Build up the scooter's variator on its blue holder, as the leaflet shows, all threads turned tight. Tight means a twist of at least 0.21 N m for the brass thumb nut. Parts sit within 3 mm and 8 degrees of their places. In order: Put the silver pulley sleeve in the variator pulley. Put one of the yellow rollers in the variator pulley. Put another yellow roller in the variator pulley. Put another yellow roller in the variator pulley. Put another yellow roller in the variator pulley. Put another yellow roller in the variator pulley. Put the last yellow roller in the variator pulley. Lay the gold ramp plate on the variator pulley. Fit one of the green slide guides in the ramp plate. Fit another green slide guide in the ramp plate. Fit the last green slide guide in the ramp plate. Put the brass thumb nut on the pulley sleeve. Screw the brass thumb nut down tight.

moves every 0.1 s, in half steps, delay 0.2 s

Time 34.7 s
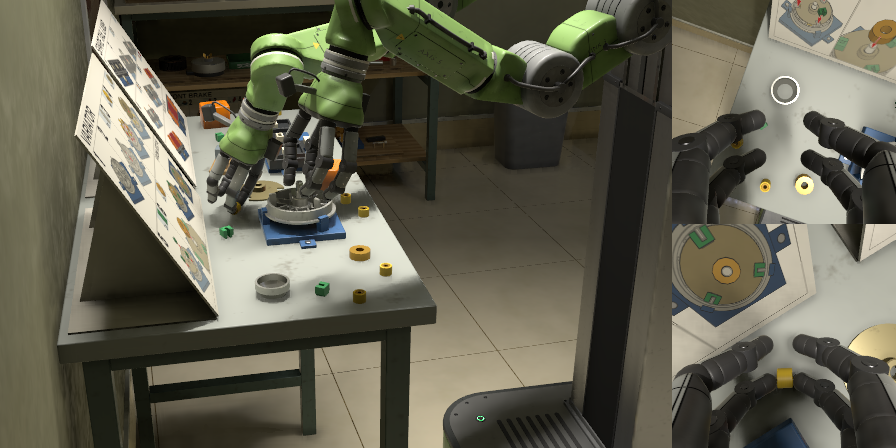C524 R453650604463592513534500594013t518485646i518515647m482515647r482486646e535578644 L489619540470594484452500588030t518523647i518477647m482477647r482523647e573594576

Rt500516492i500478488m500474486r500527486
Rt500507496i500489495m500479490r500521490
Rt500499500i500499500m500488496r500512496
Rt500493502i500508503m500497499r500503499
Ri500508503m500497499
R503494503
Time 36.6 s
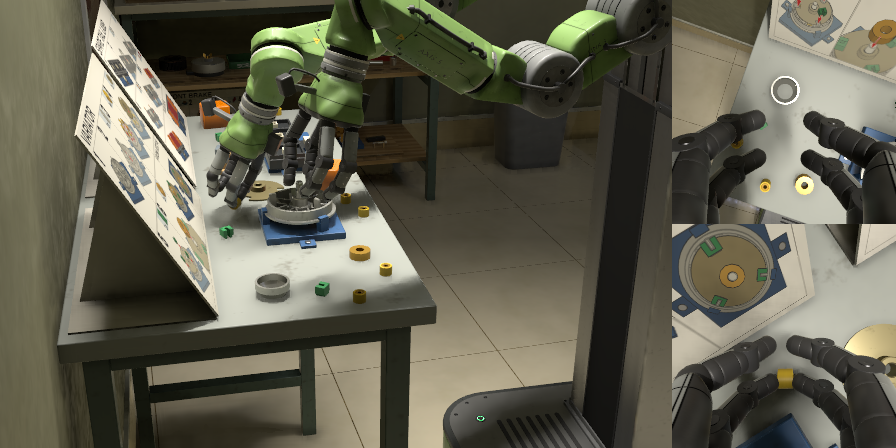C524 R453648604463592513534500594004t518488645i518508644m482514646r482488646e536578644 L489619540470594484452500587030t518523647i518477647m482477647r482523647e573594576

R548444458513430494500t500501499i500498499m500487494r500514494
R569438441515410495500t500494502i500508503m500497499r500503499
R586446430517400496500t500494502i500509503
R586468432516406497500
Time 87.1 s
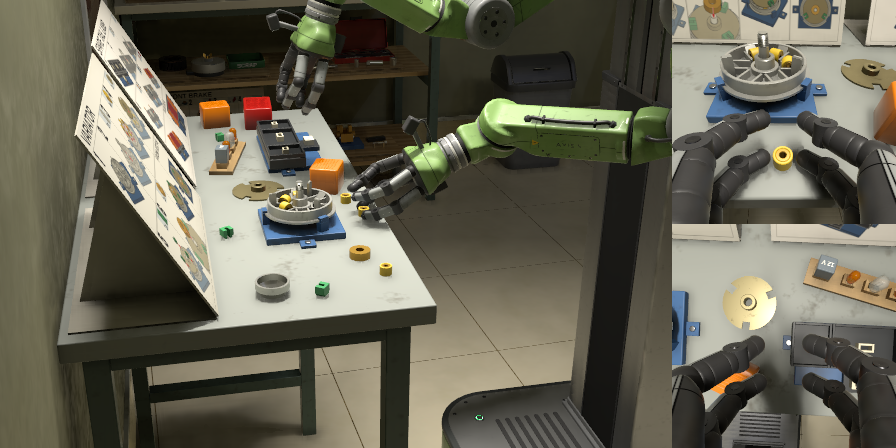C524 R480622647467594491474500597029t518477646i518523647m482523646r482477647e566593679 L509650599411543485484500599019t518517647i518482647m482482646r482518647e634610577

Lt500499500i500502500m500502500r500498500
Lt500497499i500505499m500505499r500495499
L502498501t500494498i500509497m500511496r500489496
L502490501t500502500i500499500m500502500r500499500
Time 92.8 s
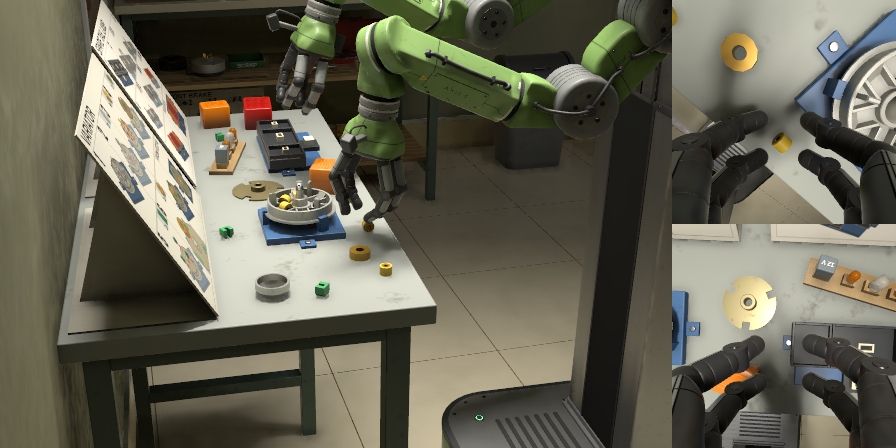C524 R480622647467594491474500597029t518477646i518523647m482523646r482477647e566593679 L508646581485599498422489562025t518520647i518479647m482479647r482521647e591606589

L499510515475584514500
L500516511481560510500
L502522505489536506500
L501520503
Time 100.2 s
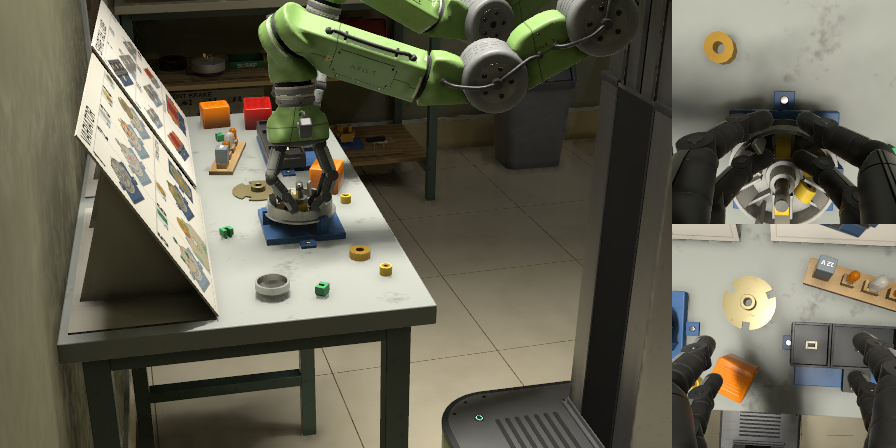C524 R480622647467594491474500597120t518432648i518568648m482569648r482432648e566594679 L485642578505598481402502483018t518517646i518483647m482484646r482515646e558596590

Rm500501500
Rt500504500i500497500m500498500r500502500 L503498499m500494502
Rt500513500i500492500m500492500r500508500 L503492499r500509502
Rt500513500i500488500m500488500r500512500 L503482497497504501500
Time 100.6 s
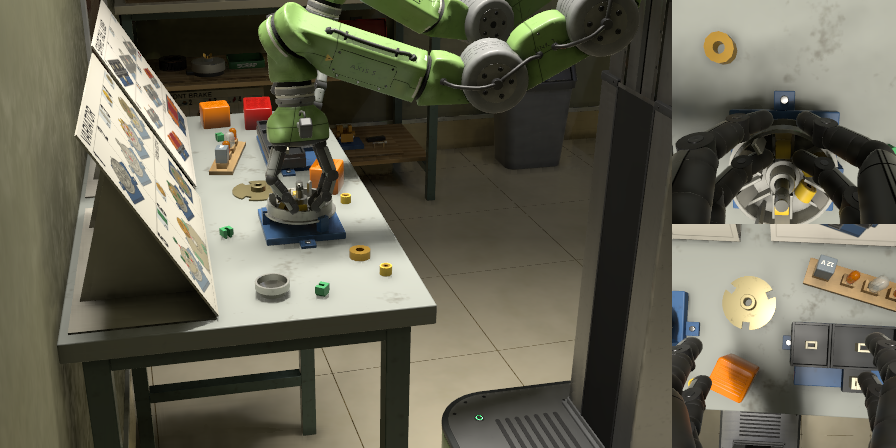C524 R480622647467594491474500597126t518426646i518574646m482574646r482427647e566594679 L485642578505598481402502483018t518517646i518483647m482483647r482516646e558596590

Rt500510500i500489500m500489500r500511500 L511470487493512506500m500494501
Rt500506500i500489500m500489500r500511500 L523462474487524512500t500502500i500497500m500493500r500507501
Rt500504500i500489500m500489500r500511500 L543468450473540520500t500505500i500495500m500489500r500501499
Rt500504500i500489500m500489500r500511500 L562482427462552526500r500498499
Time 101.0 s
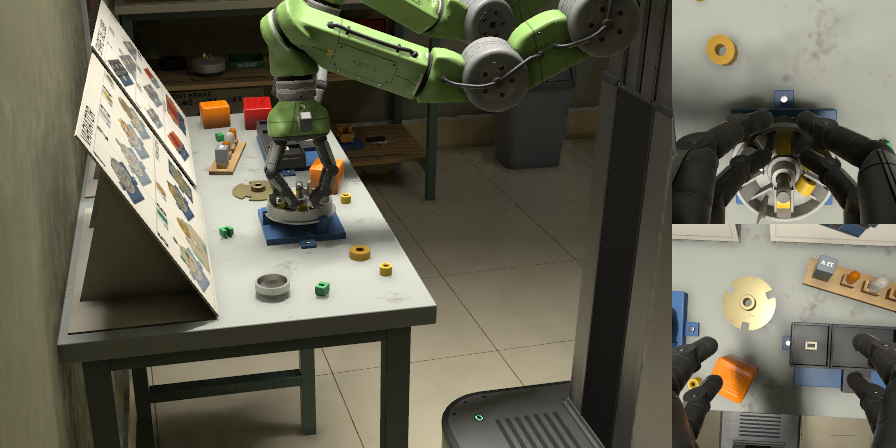C524 R480622648467594491474500597106t518440646i518562647m482562647r482438647e566594679 L486639579503598480401501486018t518517646i518483647m482482647r482523648e559596591

Rt500505500i500489500m500489500r500511500 L571500427454560530500m500499500
Rt500507500i500488495m500488495r500511495 L572508429449560527500m500504499r500498499
Rt500508500i500488491m500488491r500512491 L571516433441558525500
Rt500509499i500488485m500488485r500512485 L568522436438554523500
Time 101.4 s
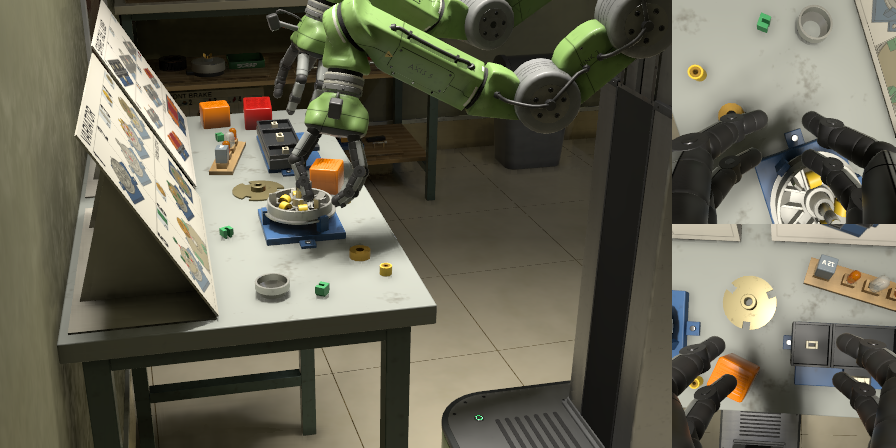C524 R480622647467594491474500597087t518446647i518549647m482549647r482451647e566594679 L495635566477589461403484520027t518522647i518479647m482473647r482523647e582606590

Rt500509496i500489488m500489488r500512488 L565526442436548522500
Rt500509492i500489493m500489493r500511493 L561526448439542519500
Rt500509489i500491498m500491498r500509498 L549522461449532515500
Rt500511488i500496499m500496499r500504499 L535518475463522512500
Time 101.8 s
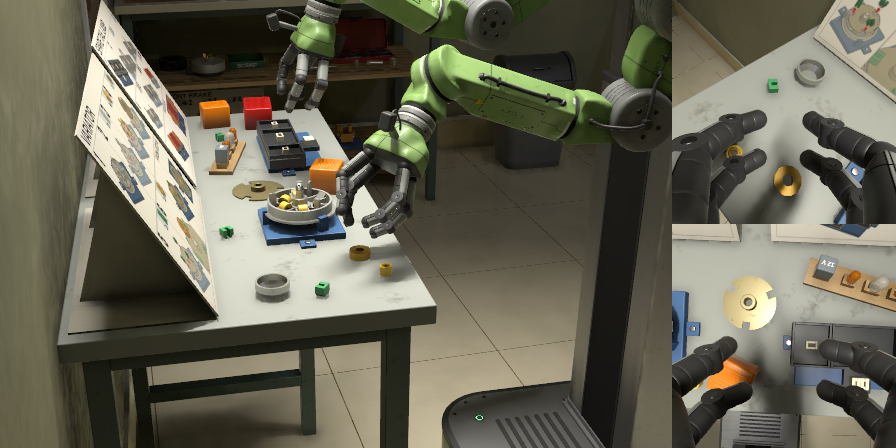C524 R480622647467594491474500597060t518457645i518532633m482532633r482468633e566594679 L508639552447563444422487561028t518522646i518478647m482477646r482522646e617612591

Rt500510492i500496500m500496500r500504500 L520510488480512507500
Rt500508496i500498500m500498500r500502500
Rt500506499
Rt500499502
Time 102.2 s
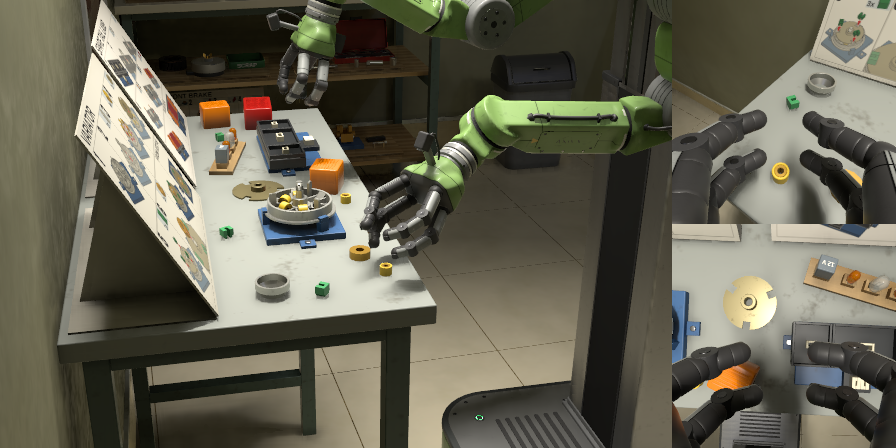C524 R480622647467594491474500597039t518470632i518525631m482525631r482475631e566594679 L515642546432543440434500575028t518522646i518478647m482477646r482522646e633610594

Rt500503500
L502504501
L502512501
L504522501
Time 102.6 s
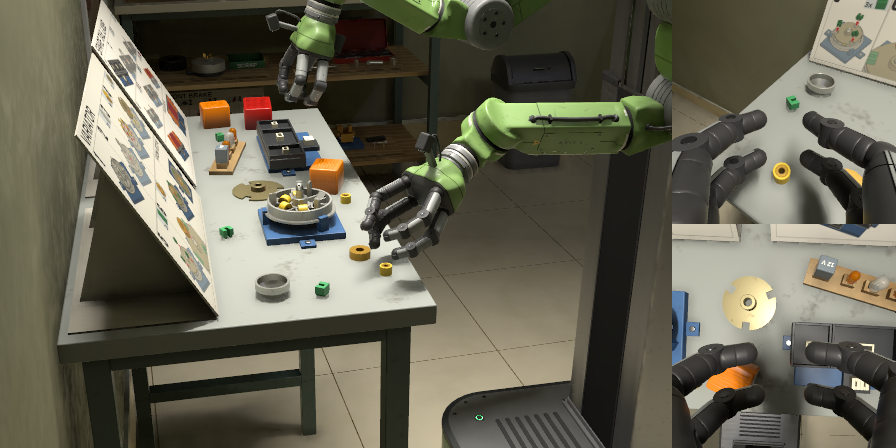C524 R480622647467594491474500597033t518474632i518523631m482523631r482477631e566594679 L515642546432543440434500575028t518522646i518478647m482477646r482522646e634610595

L504530500
L504530500
L504522501
L502510501
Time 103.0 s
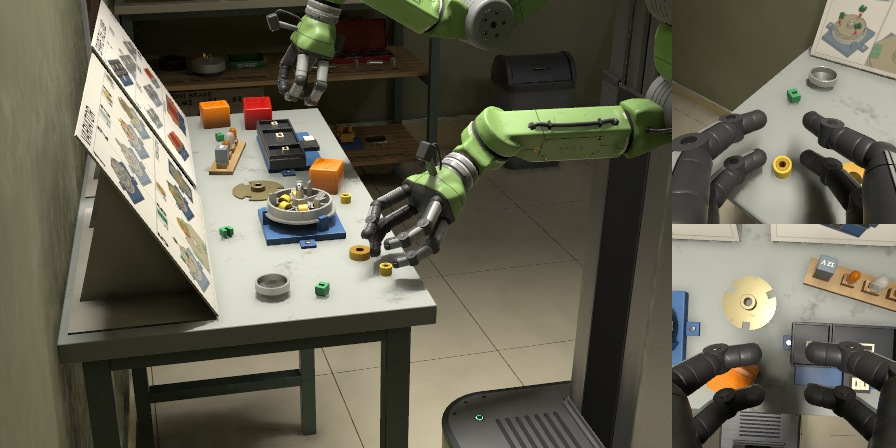C524 R480622647467594491474500597030t518477631i518523631m482523631r482477631e566594679 L515647546432543440434500575028t518522646i518478647m482477646r482522646e634611595

L502502501
hold
Lt500498500i500503500m500502500r500498500
Lt500495500i500505500m500504500r500495500
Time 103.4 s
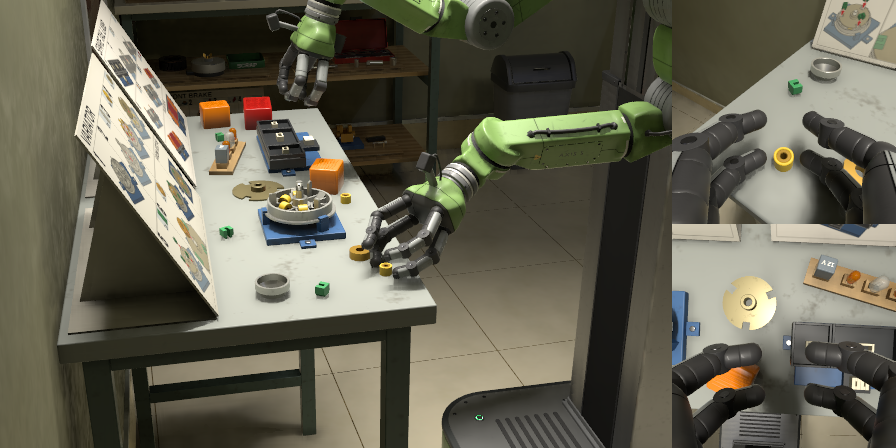C524 R480622647467594491474500597030t518477631i518523631m482523631r482477631e566594679 L515650546432543440434500575028t518522646i518478647m482477646r482522646e633611595

Li500505500m500504500
Lt500495500i500505500m500504500r500495500
Lt500496500i500504500m500504500r500496500
Lm500504500
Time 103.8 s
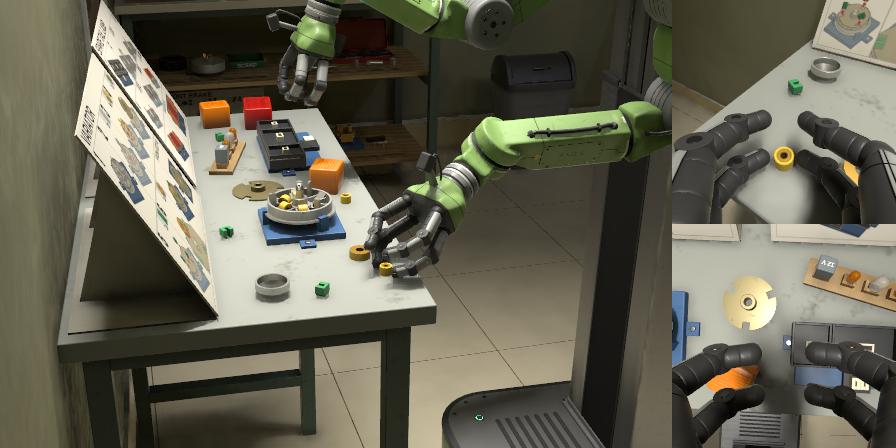C524 R480622647467594491474500597030t518477631i518523631m482523631r482477631e566594679 L515650546432543440434500575019t518518646i518483647m482481646r482518646e633611595

Lt500496498i500508497m500507498r500493498
Lt500491496i500515494m500514495r500486494
Lt500501500i500499500m500502500r500499500
Lt500503502
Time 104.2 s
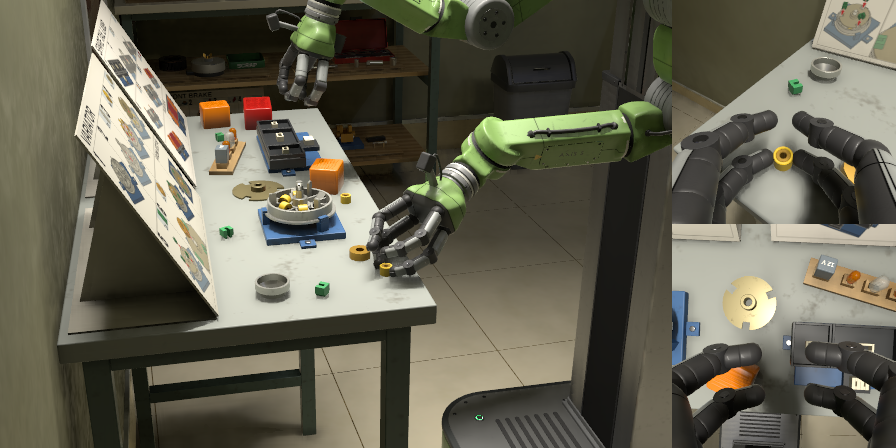C524 R480622647467594491474500597030t518477631i518523631m482523631r482477631e566594679 L515650546432543440434500575008t518513645i518489645m482484646r482515646e633611595

hold
L502492501m500503500
L502484501r500498500
L502484501
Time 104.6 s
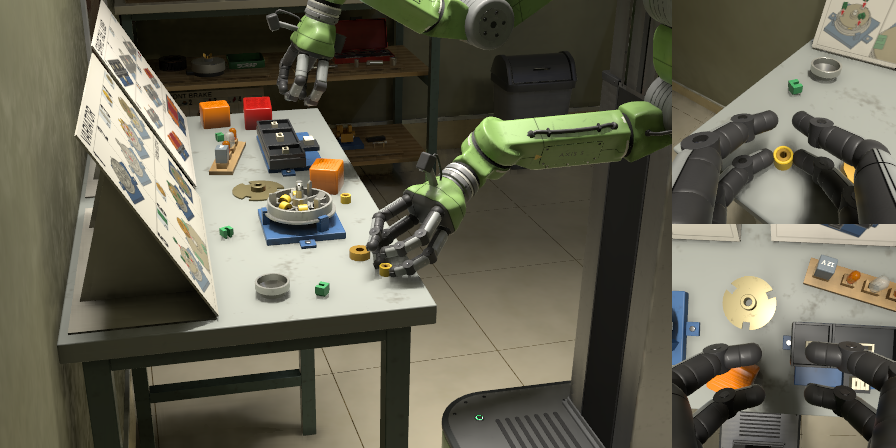C524 R480622647467594491474500597030t518477631i518523631m482523631r482477631e566594679 L515650546432543440434500575011t518514646i518487646m482484647r482516647e633611595

Lm500503499
L502498501m500503499r500497499
hold
Lm500503499r500496499
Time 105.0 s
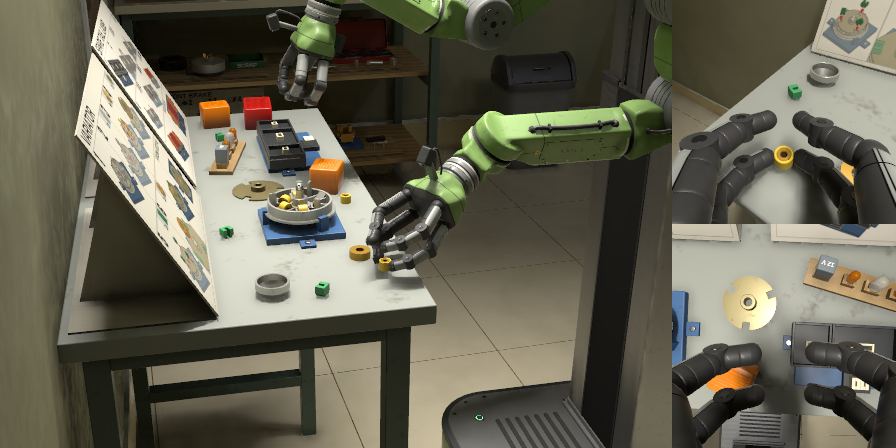C524 R480622647467594491474500597030t518477631i518523631m482523631r482477631e566594679 L515647546432543440434500575012t518514647i518486646m482485647r482516647e634611595

L500498500504500495500m500504499
L499496497511498489500
L485492499529492481500r500496498
L471488502545486477500m500504498
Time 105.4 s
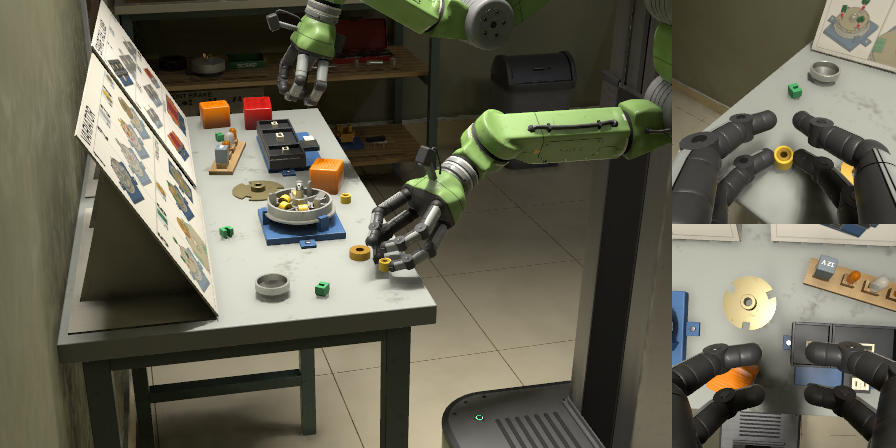C524 R480622647467594491474500597030t518477631i518523631m482523631r482477631e566594679 L515647546433545441434500575012t518514647i518486646m482485647r482515647e633611595

L451486509560478478500
L440490518565468482500r500496498
L429494522567456481500r500495498
L427498523568448479500
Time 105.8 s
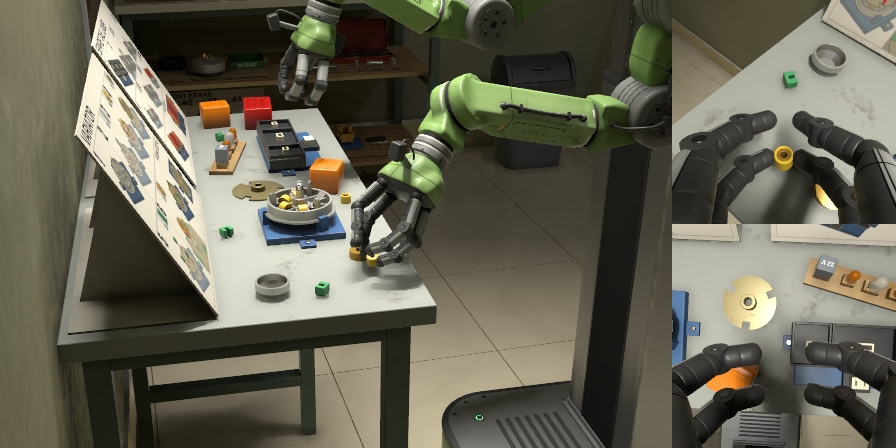C524 R480622647467594491474500597030t518477631i518523631m482523631r482477631e566594679 L509646547448571453425487564012t518514647i518486646m482485647r482515647e619612593

L429498524562444477500m500505498r500495499
L432502525557444475500
L435506524550442470500
L439512524546444469500
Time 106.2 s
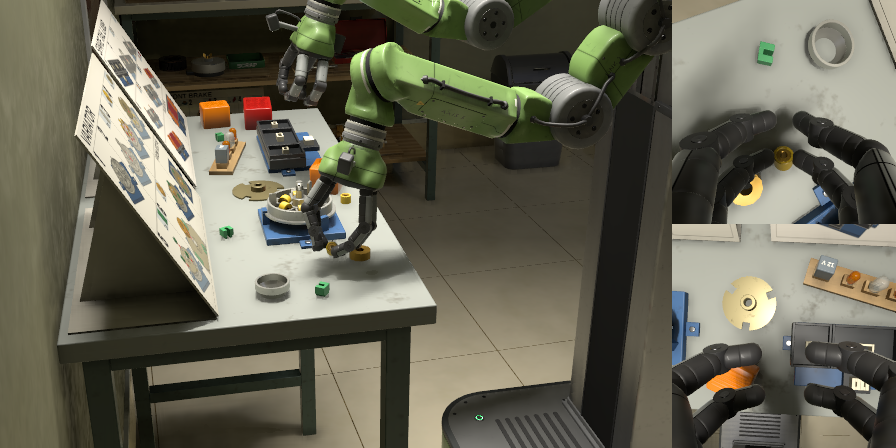C524 R480622647467594491474500597030t518477631i518523631m482523631r482477631e566594679 L494648552474594477405479524012t518514647i518486646m482485647r482515647e587609586

L454514519533456474500r500494498
L472518513522472483500
L490516503510486491500
L500512494
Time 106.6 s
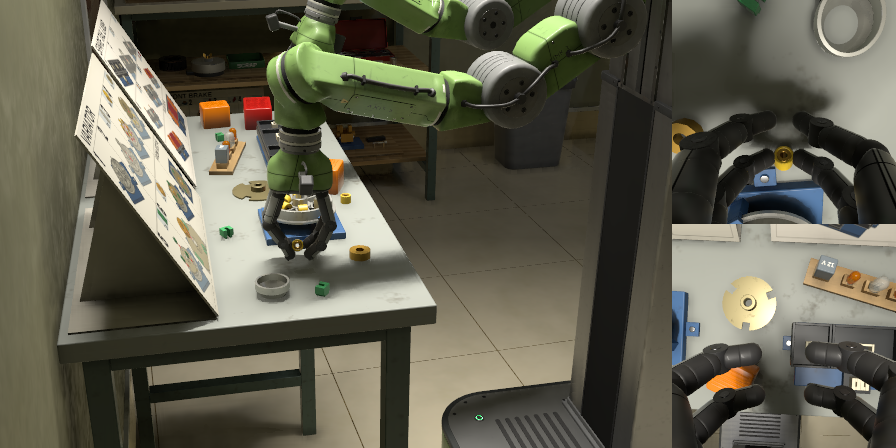C524 R480622647467594491474500597030t518477631i518523631m482523631r482477631e566594679 L484651557498600499401498486012t518514647i518486646m482485646r482515647e561598578

L505506493m500506499r500494498
L506504496
hold
Lr500494498
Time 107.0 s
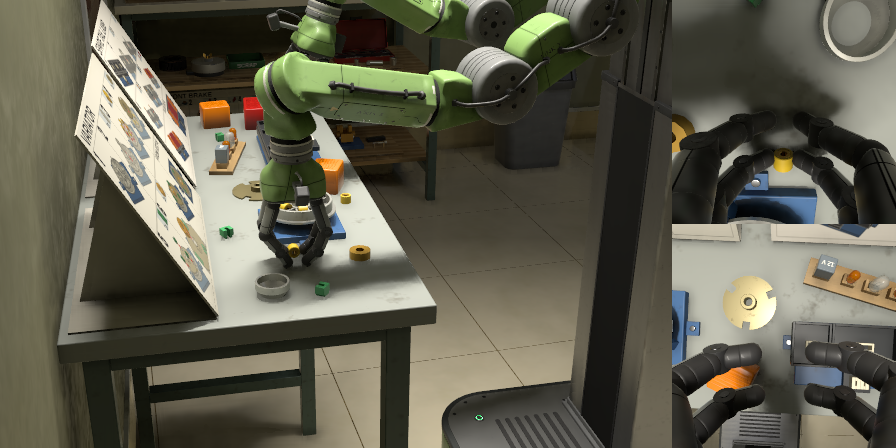C524 R480622647467594491474500597030t518477631i518523631m482523631r482477631e566594679 L483653556500600502402501482012t518514647i518486646m482485647r482515647e557596577

Lm500506498
hold
L502502501r500494498
Lt500505500i500495500m500501498r500498498
Lt500507500i500493500m500498498r500502498
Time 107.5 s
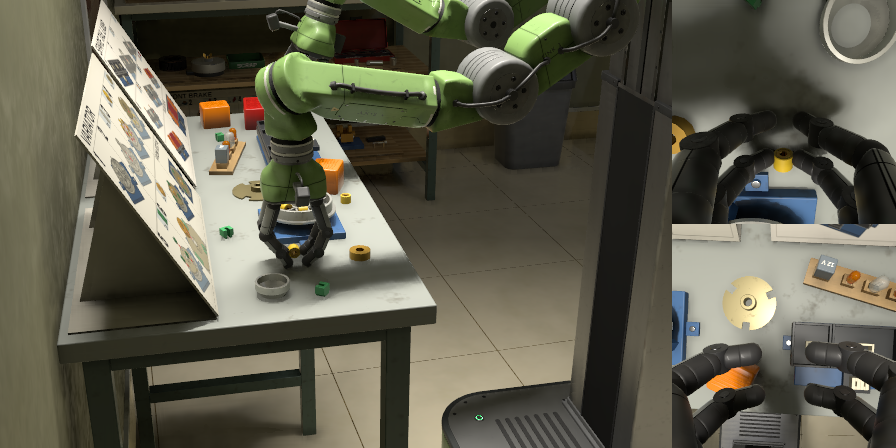C524 R480622647467594491474500597030t518477631i518523631m482523631r482477631e566594679 L483653556500600502402500482012t518514647i518486646m482485647r482515647e557596577

Lm500497498r500503499
Lm500497499r500504500
Lt500503501m500496501r500504501
hold
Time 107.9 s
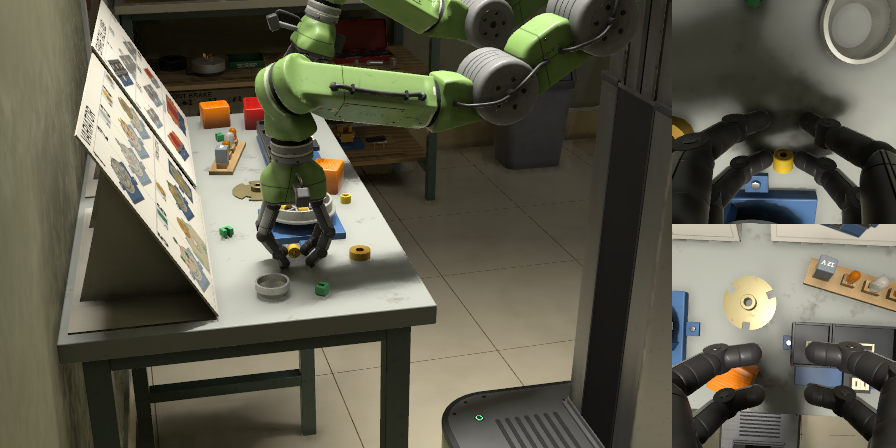C524 R480622647467594491474500597030t518477631i518523631m482523631r482477631e566594679 L483653556500600502402500482023t518519646i518480646m482483645r482517645e557596577

Lr500502501
Lt500503501m500499501
hold
Lt500503500
